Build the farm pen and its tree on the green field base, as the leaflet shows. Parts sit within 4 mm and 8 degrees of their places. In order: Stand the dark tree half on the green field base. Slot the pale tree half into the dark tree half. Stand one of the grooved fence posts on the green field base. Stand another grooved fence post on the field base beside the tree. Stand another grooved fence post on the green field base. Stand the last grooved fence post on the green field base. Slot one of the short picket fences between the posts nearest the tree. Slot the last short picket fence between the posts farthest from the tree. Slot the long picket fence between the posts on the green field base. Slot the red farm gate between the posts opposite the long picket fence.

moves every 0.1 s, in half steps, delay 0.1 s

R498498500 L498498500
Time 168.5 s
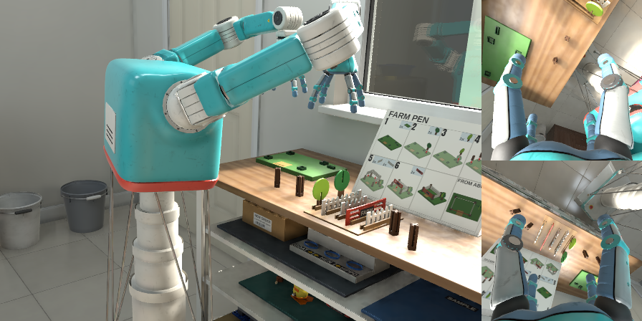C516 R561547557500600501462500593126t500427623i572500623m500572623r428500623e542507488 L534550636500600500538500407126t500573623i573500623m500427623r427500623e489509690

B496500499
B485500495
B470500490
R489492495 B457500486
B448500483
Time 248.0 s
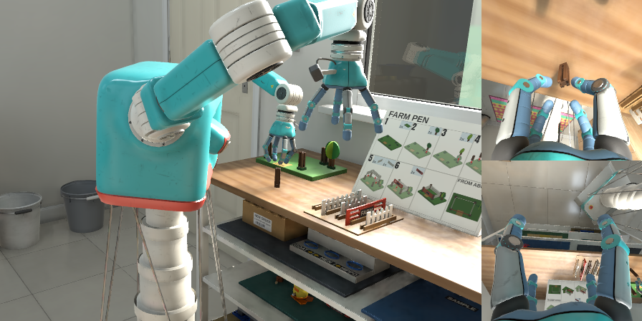C516 R551547486500600500503500600126t500427623i572500623m500572623r428500623e505507431 L533608645488598487597514518043t500528624i528500624m500472623r472500623e492532699

L500500502488540483500
L500500502491532485500
L500500502493522491500
L500500502495514494500
hold
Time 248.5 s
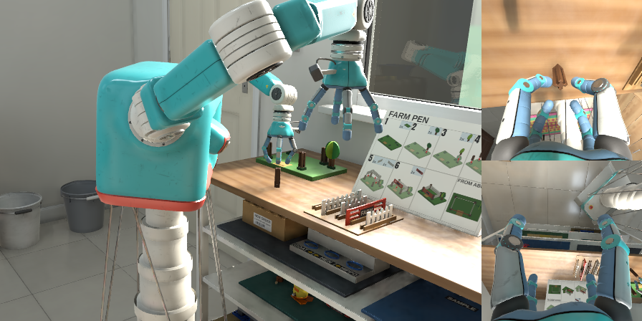C516 R550546486500600500503500600126t500427623i572500623m500572623r428500623e505507431 L533609645496598481599502487043t500528624i528500624m500472623r472500623e486530701

L498498500500502498500
hold
hold
hold
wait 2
L500508498
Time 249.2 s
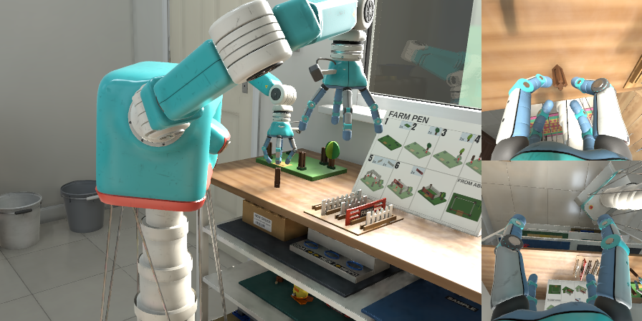C516 R551547486500600500503500600126t500427623i572500623m500572623r428500623e505507431 L533609645496598480599501485043t500528624i528500624m500472623r472500623e486530701

L500522498t500497500i496500500m500504500r504500501
L498534498500498502500t500493498i491500497m500509497r507500498
L498538498t500497500i497500500m500503500r503500500
L498532496t500499500m500501500
L498522498i502500501
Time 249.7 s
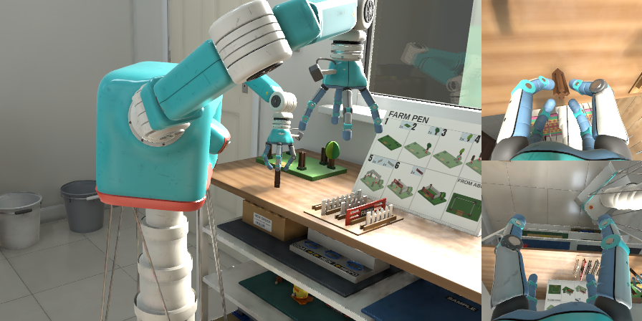C516 R551547486500600500503500600126t500427623i572500623m500572623r428500623e505507431 L533617645496598481599502486034t500524623i523500623m500477622r476500622e489534701

L500510500
hold
L498498500
Lt500496500i496500500m500504500r504500500
Lt500495500i495500500m500505500r505500500
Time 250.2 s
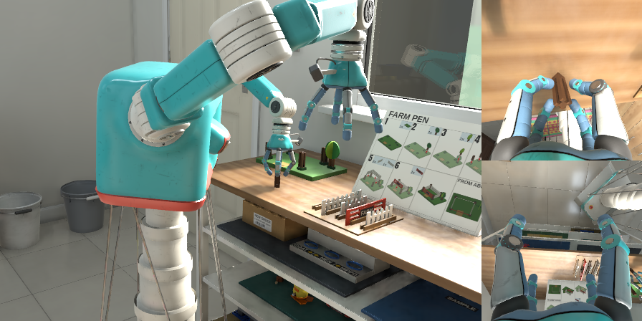C516 R550547486500600500503500600126t500427623i572500623m500572623r428500623e505507431 L533619644496598481599502486034t500524623i524500623m500476623r476500623e489535701

Lt500495500i495500500r505500500
Lt500495500i495500500m500505500r505500500
Lt500495500i495500500m500505500r505500500
Lt500495500i495500500m500505500r505500500
Lt500495500i494500500m500505500r505500500
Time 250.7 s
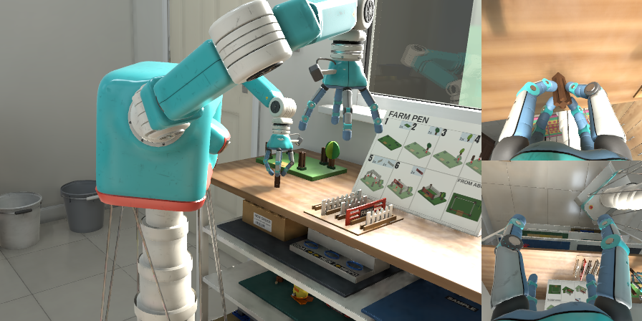C516 R550547486500600500503500600126t500427623i572500623m500572623r428500623e505507431 L533619644496598481599502486020t500516623i518500623m500483623r482500623e489535701

Lt500495500i494500500m500505500r505500500
Li494500500m500505500r505500500
Lt500498499i497500499m500503499r502500499
Lt500490494i485500491m500515492r514500492
Lt500481488i474500481m500526482r525500482
Lt500476483i468500474m500532475r531500476
